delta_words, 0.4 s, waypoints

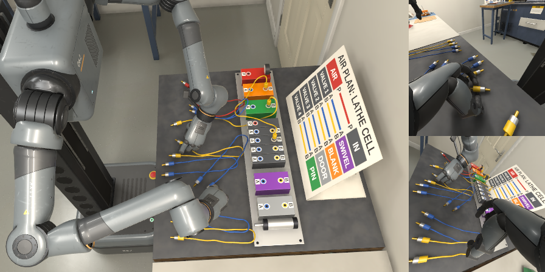R -30 1001 388, -1 100 0, 54 0 84, 39, tips 17 9 116, 27 84 117, 6 44 75, -13 40 67. L -127 1133 694, -44 88 16, 16 -10 98, 12, tips 17 -26 108, 26 -66 108, 6 -44 75, -13 -41 66. Base. Camera 1137, -4 84 54, 100 5 0

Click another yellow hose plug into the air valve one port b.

R left 1 open 1t500500500i500500500m500500500r500500500 L down 8 open 1t500500500i500500501m500500499r500500500 B500500500
